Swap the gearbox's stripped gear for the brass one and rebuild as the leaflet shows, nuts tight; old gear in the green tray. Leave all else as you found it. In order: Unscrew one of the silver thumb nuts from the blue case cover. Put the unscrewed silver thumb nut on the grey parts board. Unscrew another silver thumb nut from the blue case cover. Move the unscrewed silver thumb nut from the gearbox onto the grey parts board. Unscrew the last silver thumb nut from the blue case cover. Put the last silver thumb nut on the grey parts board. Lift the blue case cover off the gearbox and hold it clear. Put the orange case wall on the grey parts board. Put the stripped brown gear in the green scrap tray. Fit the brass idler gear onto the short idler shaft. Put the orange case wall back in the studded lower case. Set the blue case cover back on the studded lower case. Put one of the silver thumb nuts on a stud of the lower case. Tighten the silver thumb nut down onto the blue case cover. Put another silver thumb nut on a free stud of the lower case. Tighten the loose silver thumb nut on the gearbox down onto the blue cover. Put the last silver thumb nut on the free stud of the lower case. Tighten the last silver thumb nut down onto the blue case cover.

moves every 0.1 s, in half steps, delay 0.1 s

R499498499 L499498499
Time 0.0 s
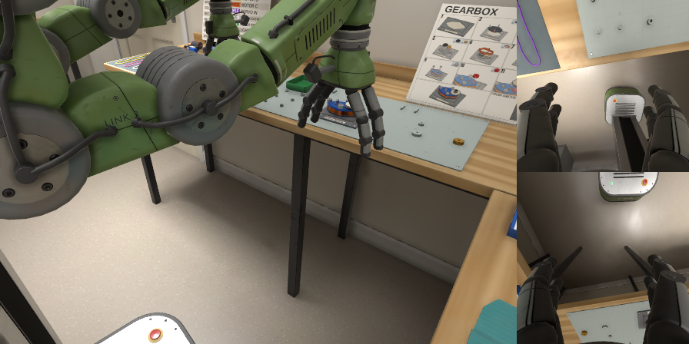C534 R536569387500600500436500577126t518426647i518574647m482574647r482426647e479534341 L474569489500600500564500423126t518574647i518426647m482426647r482574647e423523433

R499494499 L499492499
R499480499e501482501 L499480499e501482501
R499464499e501466501 L499464499e501466501
R497450497e501454501 L497450497e501454501
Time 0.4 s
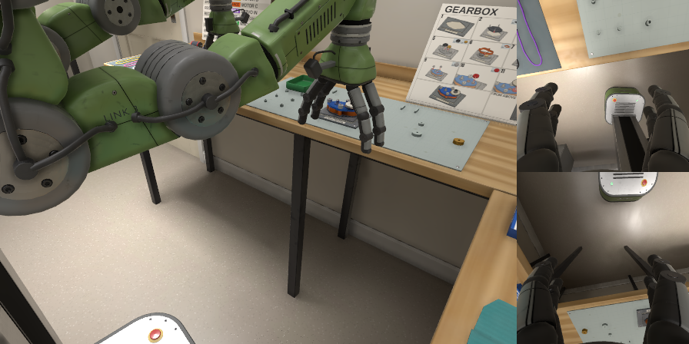C534 R536565387500600500436500577126t518426647i518574647m482574647r482426647e479530341 L474565489500600500564500423126t518574647i518426647m482426647r482574647e423518433

R497448497e503452503 L497448497e503452503
R497450497e503452503 L499450499e503452503
R499454499e503456503 L499454499e503456503
R499458499e501460501 L499460499e501460501
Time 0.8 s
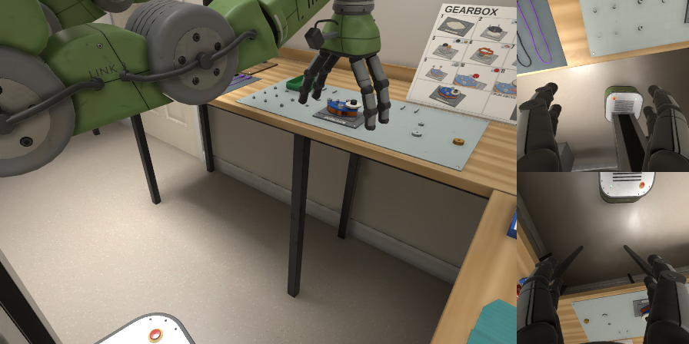C534 R536554387500600500436500577126t518426647i518574647m482574647r482426647e479519341 L474554489500600500564500423126t518574647i518426647m482426647r482574647e423508433

R499470499e501470501 L499470499e501466499
R499486499e501484501 Le501482499
hold
Re501500501 Le503500500
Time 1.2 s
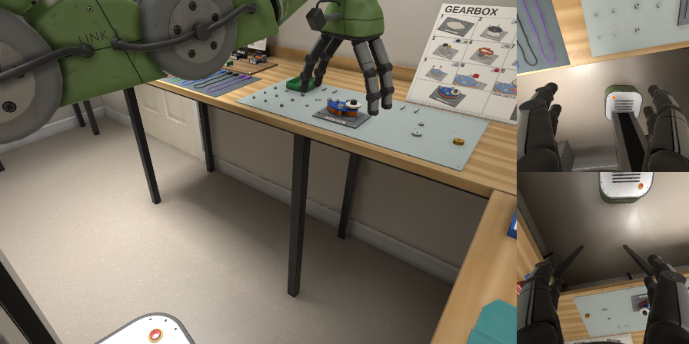C534 R536550387500600500436500577126t518426647i518574647m482574647r482426647e479515341 L474551489500600500564500423126t518574647i518426647m482426647r482574647e423504433

hold
hold
hold
B504500501
B510501503
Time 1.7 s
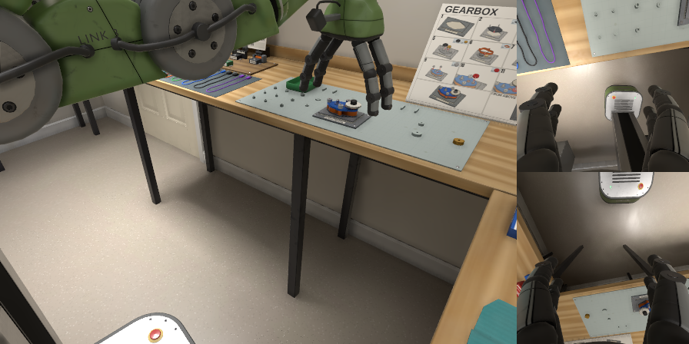C534 R536550387500600500436500577126t518426647i518574647m482574647r482426647e480515342 L474550489500600500564500423126t518574647i518426647m482426647r482574647e423504433

B517502505
L503502503 B524502507
B530502510
B536503512
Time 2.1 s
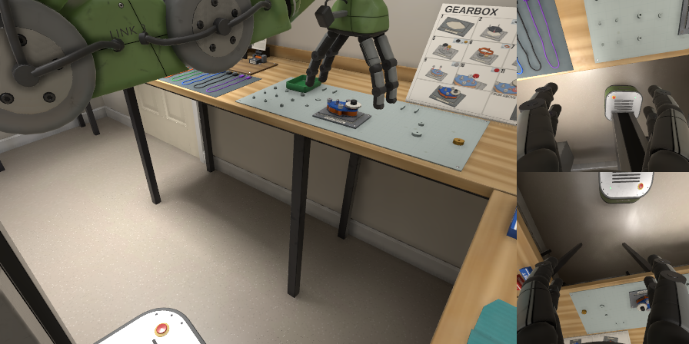C534 R542550396500600500434500576126t518426647i518574647m482574647r482426647e487515350 L478550497500600500566500424126t518574647i518426647m482426647r482574647e429504440

B541504513
B546505513
B549505515
B552505516
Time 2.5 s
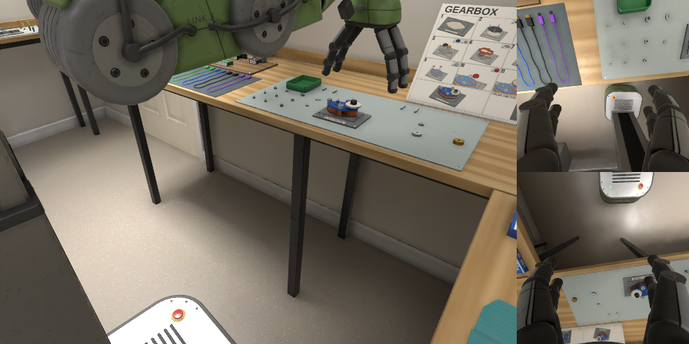C534 R553550416500600500431500573126t518426647i518574647m482574647r482426647e500515367 L485550514500600500569500427126t518574647i518426647m482426647r482574647e438504455

B554505517
B554505517
B554505517
B553505516
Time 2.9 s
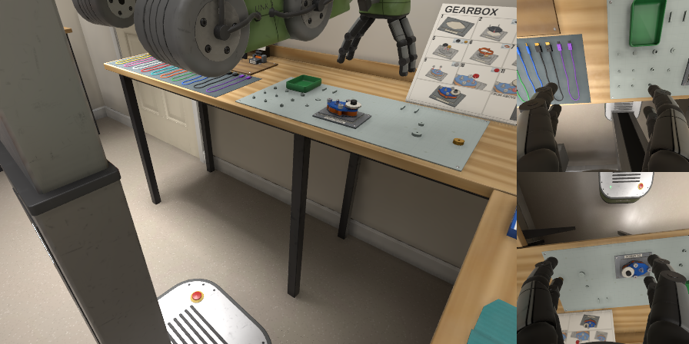C534 R564551437500600500428500570126t518426647i518574647m482574647r482426647e511515383 L492551532500600500572500430126t518574647i518426647m482426647r482574647e446504469

B551505515
B549504515
B545504514
B540504513
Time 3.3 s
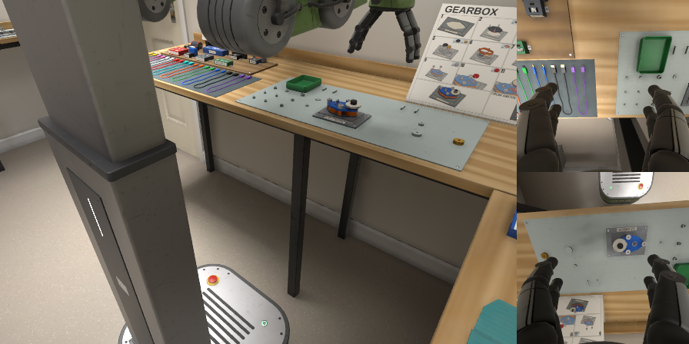C534 R576550463500600500425500566126t518426647i518574647m482574647r482426647e528515409 L499551554500600500575500434126t518574647i518426647m482426647r482574647e458504490

B534503511
B529502509
B523502507
B516502505
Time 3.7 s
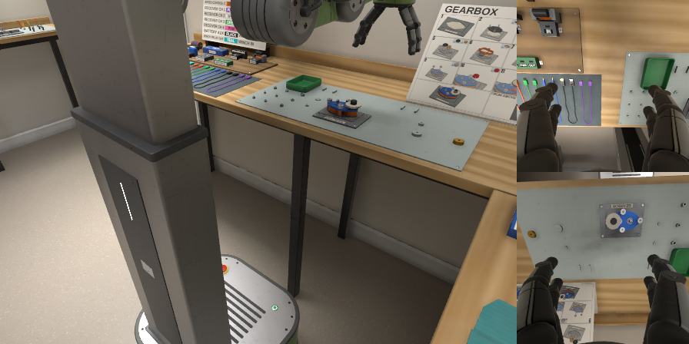C534 R582551477500600500423500564126t518426647i518574647m482574647r482426647e535515421 L502551566500600500577500436126t518574647i518426647m482426647r482574647e463504500

B509501503
hold
hold
hold
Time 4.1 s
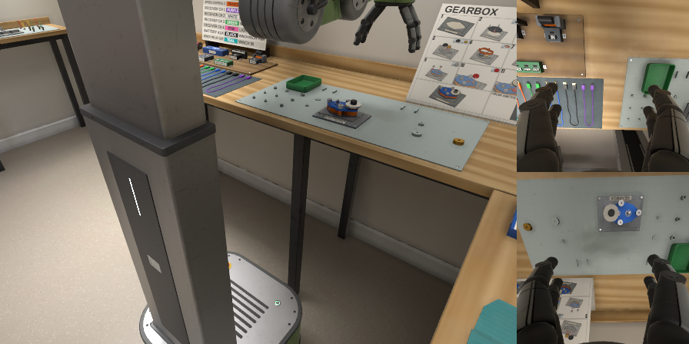C534 R583550479500600500423500563126t518426647i518574647m482574647r482426647e536515423 L503550568500600500577500437126t518574647i518426647m482426647r482574647e463504502

hold
hold
hold
hold
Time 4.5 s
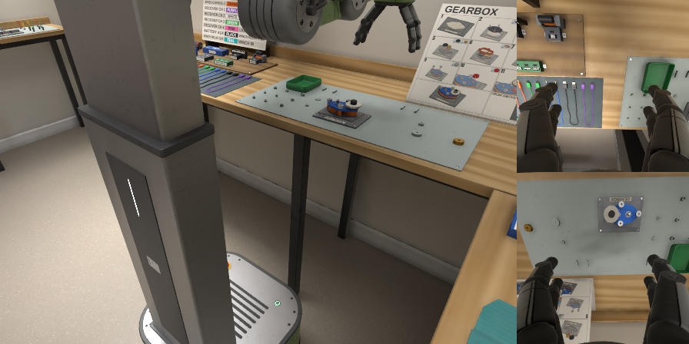C534 R583550479500600500423500563126t518426647i518574647m482574647r482426647e536515424 L503550568500600500577500437126t518574647i518426647m482426647r482574647e464504503

hold
hold
R510504482500488500500t500502500i500498500m500498500r500502500 L508500479500510500500t500498500i500502500m500502500r500498500
R525510465500474500500t500508500i500492500m500492500r500508500 L519506462500522500500t500492500i500508500m500508500r500492500
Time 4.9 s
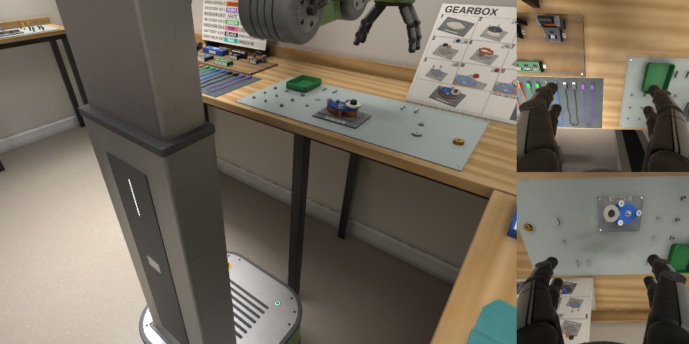C534 R584551478500600500421500561126t518427647i518573647m482573647r482427647e536515423 L503551566500600500576500435126t518574647i518426647m482426647r482574647e464504502

R539516449500458500500t500512500i500488500m500488500r500512500 L529510444500538500500t500488500i500512500m500512500r500488500
R545518441502440499500t500511500i500489500m500489500r500511500e505500490 L536510433500550500500t500489500i500511500m500511500r500489500e508536467
R547522435500426500500t500508499i500489499m500489499r500511499 L542512424500564500500t500492500i500511500m500511500r500489500e509540466
R547522435500420500500t500506500i500489500m500489500r500511500 L544514423500576500500t500494500i500511500m500511500r500489500e511532465
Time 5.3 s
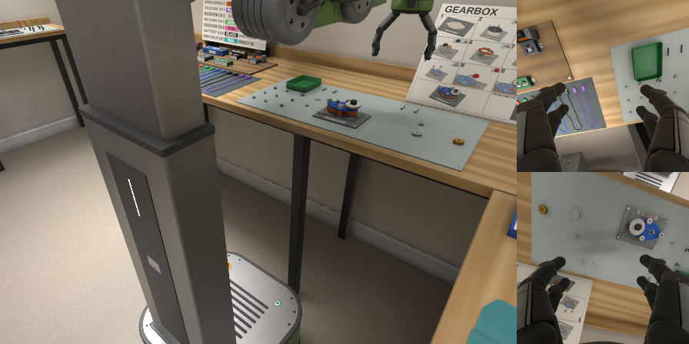C534 R592554468500600500405500530106t518439647i518561647m482561647r482439647e537516419 L510553555500600500554500416106t518561647i518439647m482439647r482561647e464508496

R548520437502416499500t500505500i500489500m500489500r500511500 L545514425500584500500t500495500i500511500m500511500r500489500e510526468
R546520438501416497500t500506500i500488500m500488500r500512500 L544516430498586501500t500495500i500511500m500511500r500489500e514526473
R546522438499416498500t500507500i500489500m500489500r500511500e505504490 L544516435497588499500t500493500i500511500m500511500r500489500e514520477
R548522437499418498500t500508500i500496500m500496500r500504500 L545514436497588499500t500492500i500511500m500511500r500489500
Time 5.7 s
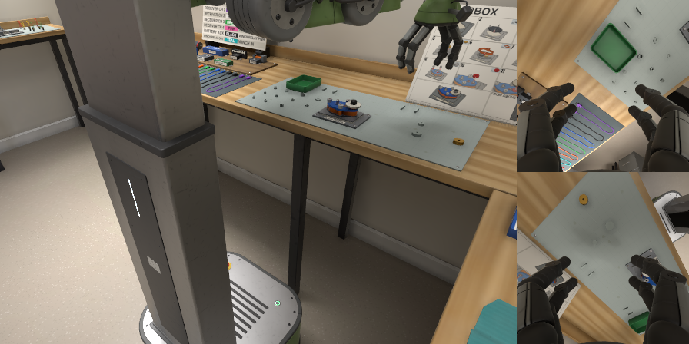C534 R602559455500600500405500469085t518446647i518547647m482547647r482453647e539516414 L520556539500600501493501400086t518554647i518452647m482452647r482548647e466515488

R545518441499428498500t500509500i500496500m500496500r500504500 L546512438499588498500t500491500i500512500m500512500r500488500
R541516446499442498500t500509500 L547512440500588500500t500491500i500512500m500512500r500488500
R532514456499460498500t500504500i500488499m500488499r500512499e511500495 L547512440500586500500t500491500i500505500m500505500r500495500e520504483
R520508468501476497500t500498500i500499500m500499500r500501500 L548512437498586501500t500492500i500505500m500505500r500495500e522496482
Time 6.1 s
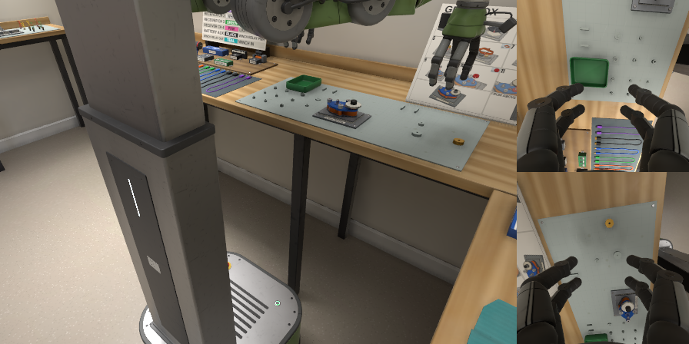C534 R613564442499600500433499426067t518458647i518540647m482540647r482460647e544515411 L532559525500600501428500431059t518542647i518466647m482466647r482534647e471519482

R511502484502488499500t500501500i500501500m500501500r500499500 L548512434497588499500t500489500i500503500m500503500r500497500e524502482
L550512433499588498500t500497500i500508499m500508499r500492499
Rt500503500 L553512431499588498500t500487497i500522494m500522494r500478494
Re505540504 L556512427499588498500t500497500i500501500m500501500r500500499
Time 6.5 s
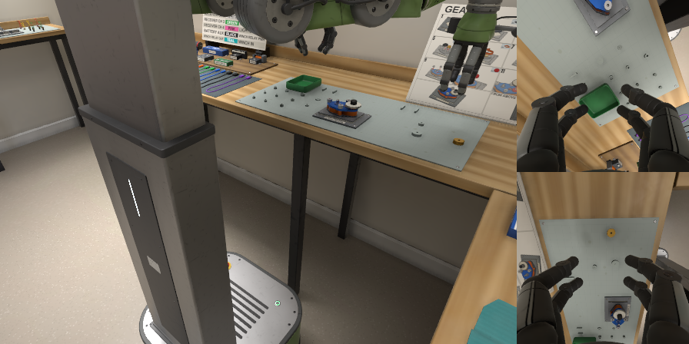C534 R615565440500600501437500422067t518458647i518541647m482541647r482459647e544515410 L543562510500600500401500490041t518532647i518475646m482475646r482525646e476520478

Re505540504 L556514420500588500500t500498500i500494501m500494501r500506501
Re505538504 L557512414500586500500
L559514409499584498500r500505501
Re507540503 L557514407499580498500i500498500m500498500
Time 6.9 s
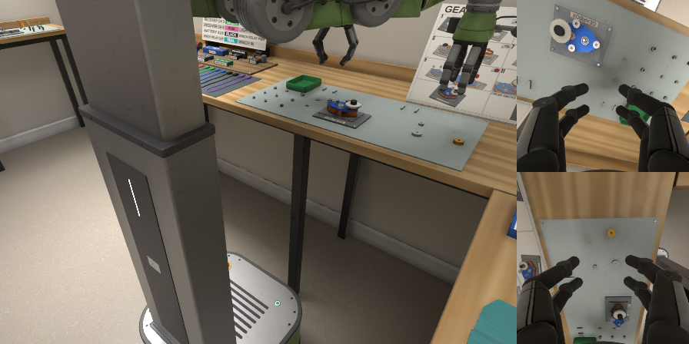C534 R615565440500600500437500422066t518459647i518541647m482541647r482459647e544515410 L557566492499600501414499552044t518530646i518470646m482470646r482530646e485523472

Re507540503 L552518413499568498500
Re507540503 L541520427499554498500
Re507540503 L526528451499538498500
Re507538503 L512532474499524498500
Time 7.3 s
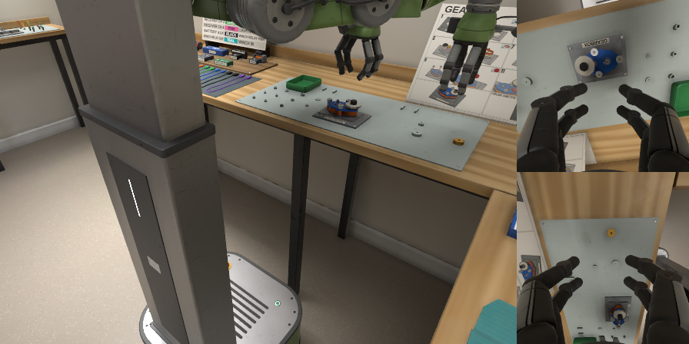C534 R615565439500600501437500423066t518459647i518541647m482541647r482459647e544515410 L566571476499600501443499582045t518530646i518469646m482469646r482530646e492525467

Re507538503 L501522490499512498500
Re507538503
Re507538503 L497498499
R496498498
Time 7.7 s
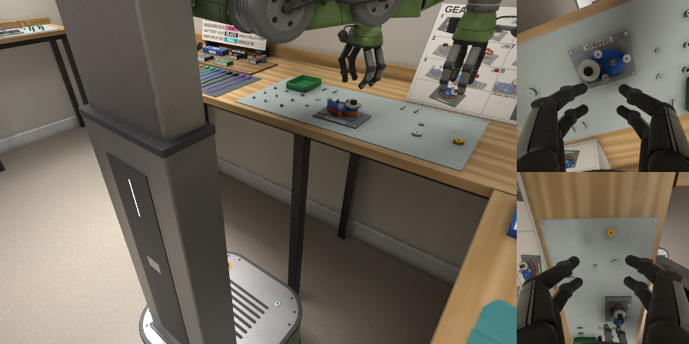C534 R615565440500600500437500423066t518459647i518541647m482541647r482459647e544515410 L567574475500600500448500585045t518530646i518469646m482469646r482530646e492527466

hold
hold
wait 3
L494506501t500498500i500502500m500502500r500498500
L490514504t500495500i500505500m500505500r500495500
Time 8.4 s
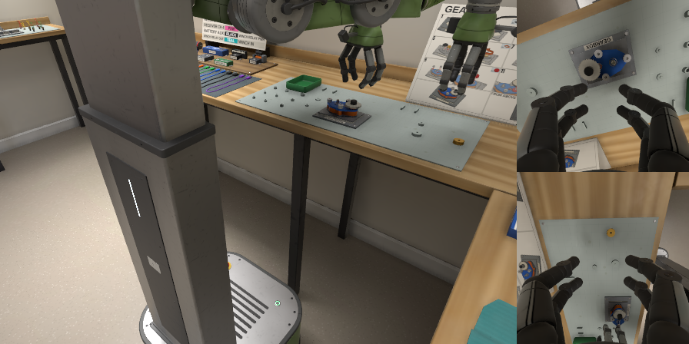C534 R615565439500600500437500423066t518459647i518541647m482541647r482459647e544515410 L567574475500600500447500585045t518530646i518469646m482469646r482530646e492527466

L490520504
L492524503t500495500i500505500m500505500r500495500
L494526501t500495500i500505500m500505500r500495500
L496522500t500495500i500505500m500505500r500495500
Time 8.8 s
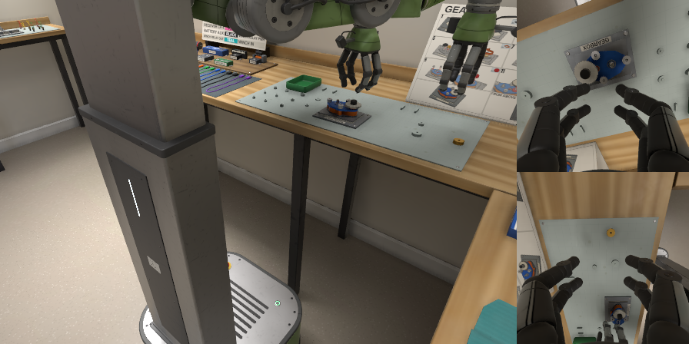C534 R615565439500600501437500423066t518459647i518541647m482541647r482459647e544515410 L566579476500600500447500585033t518524646i518475646m482475646r482525646e490530466

L497518499500502500500t500495500i500505500m500505500r500496500
L497516499t500495500i500505500m500505500r500496500
L497524499t500495500i500505500m500505500r500496500
L496530500502492499500t500495500i500505500m500505500r500496500
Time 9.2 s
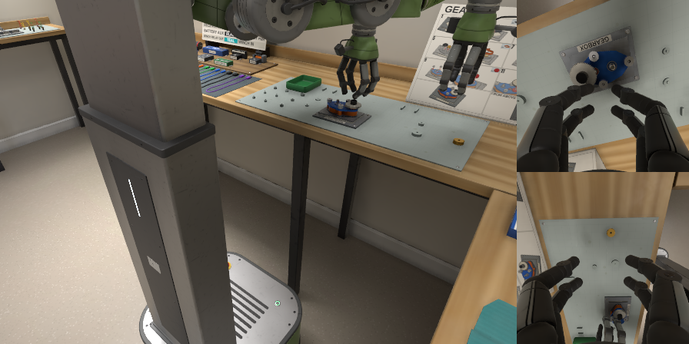C534 R615565439500600500437500423066t518459647i518541647m482541647r482459647e544515410 L566582476500600500448500585023t518519646i518480646m482480646r482521646e490531466

L492520505499450498500t500495500i500505500m500505500r500496500
L486514511500406500500t500495500i500501502m500505500r500496500
L481508512500384500500t500501500i500495502m500505500r500496500
L479504508500378500500t500501500m500505500r500496500
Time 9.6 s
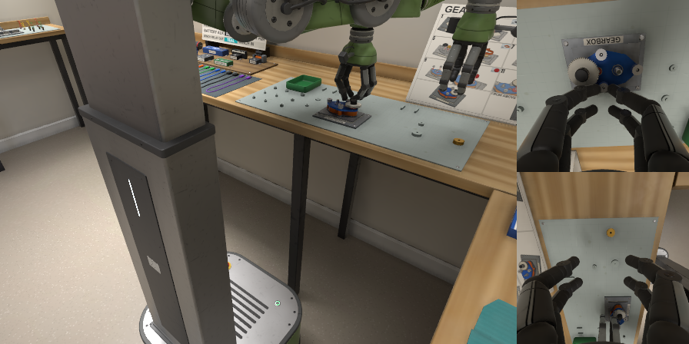C534 R615565439500600501437500423066t518459647i518541647m482541647r482459647e544515410 L565586478500600500416500554011t518514647i518487646m482486647r482515646e488532467

L478500502500378500500i500498500m500505500r500495500e483500499
L477500498500380500500m500505500r500495500
L480500494500380500500m500505500r500495500
L480500491500380500500m500505500r500495500
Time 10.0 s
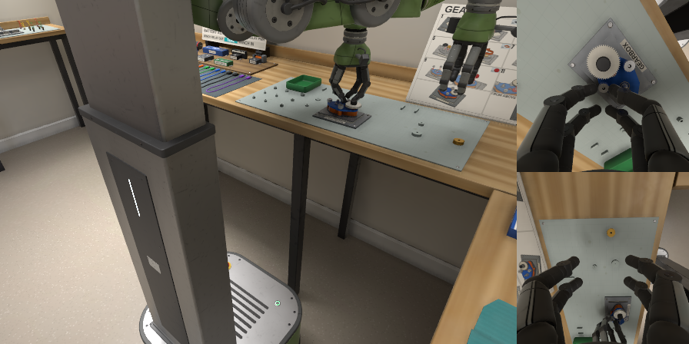C534 R615565439500600500437500423066t518459647i518541647m482541647r482459647e544515410 L561587478500600500402500478014t518515647i518484646m482491647r482511646e485531467

L483500485500380500500r500495500
L488498484500388500500t500498499i500502499m500502499r500498499
L493484488500430500500t500494498i500507498m500507496r500494497
L497470495500482500500t501493497i500510496m500511494r500492495
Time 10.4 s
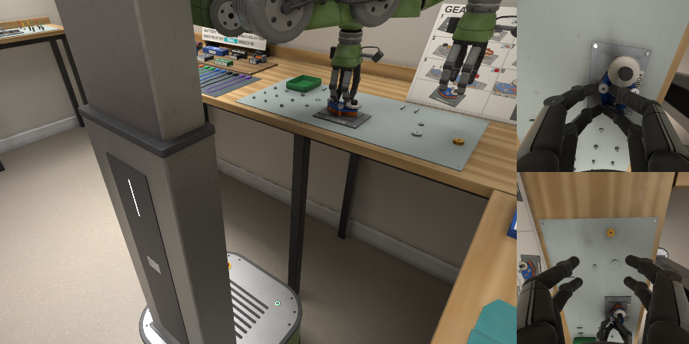C534 R615565439500600500437500423066t518459647i518541647m482541647r482459647e544515410 L557586475500600500460500409013t518514646i518485646m482493647r482506646e481528466

L505474504502544499500t501495498i500507498m500509496r500493497
L507488512500594500500t500496499i500505498m500510496r500491496
L509496514500616500500t500498500
L512498511500620500500t500501502i500498503m500501500r500497500
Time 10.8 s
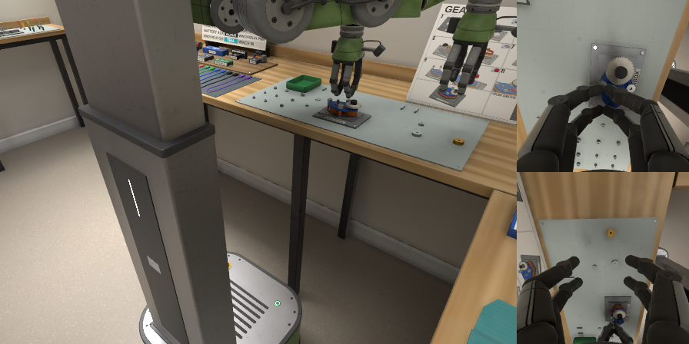C534 R615565439500600501437500423066t518459647i518541647m482541647r482459647e544515410 L559582477500600500426500432000t518508644i518493643m482495646r482507646e483528466

L513498506500622500500t500500502
L515498502500620500500t500499502i500499503m500501500r500497500
L515498498500620500500t500497501i500503501r500497500
L515498493500620500500t500496500i500504500
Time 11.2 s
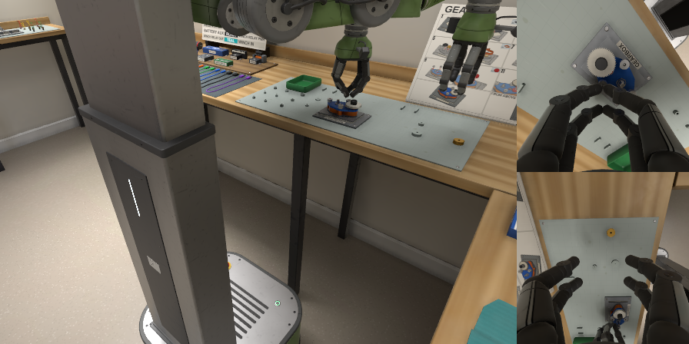C534 R615565439500600500437500423066t518459647i518541647m482541647r482459647e544515410 L562583478500600500400500504001t518508646i518491646m482493647r482507647e486529467

L512498490500620500500t500499499i500502499m500504498r500496498
L510500489499612498500t500495498i500507497m500510496r500490496
L505516492499570498500t500496498i500506497m500508497r500492497
L499528498502518499500i500505498
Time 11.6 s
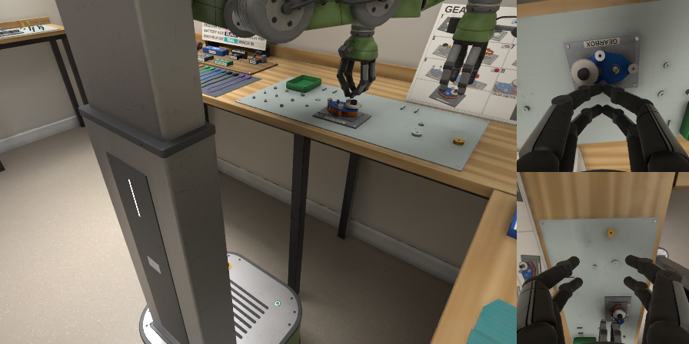C534 R615565439500600501437500423066t518459647i518541647m482541647r482459647e544515410 L566583476500600500444500583000t518506646i518493646m482494647r482506647e489531466

L494522506502454499500
L486518511500406500500t500494497i500508497m500512495r500489495
L482516513500384500500t500492497i500508497m500513494r500488494
L479516511500378500500i500509497
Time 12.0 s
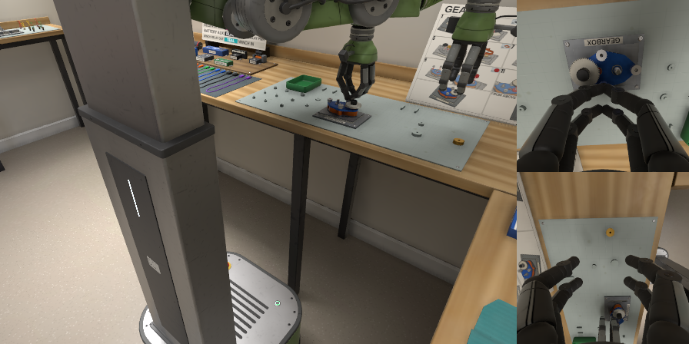C534 R614564439500600501437500423066t518459647i518541647m482541647r482459647e544515410 L565585477500600500416500554000t518507646i518494645m482494647r482506647e488529467

L477516505500376500500
L477516500500376500500
L476516496501376502500
L478516491501376502500
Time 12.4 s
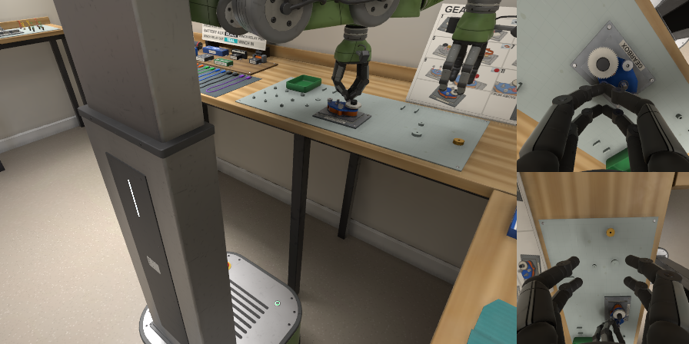C534 R614564439500600501437500423066t518459647i518541647m482541647r482459647e544515410 L561585478501600499405500469000t518507647i518495645m482494647r482505647e484527467

L482516486501376502500
L485512483501384502500
L490498488501426502500
L495484496501480502500
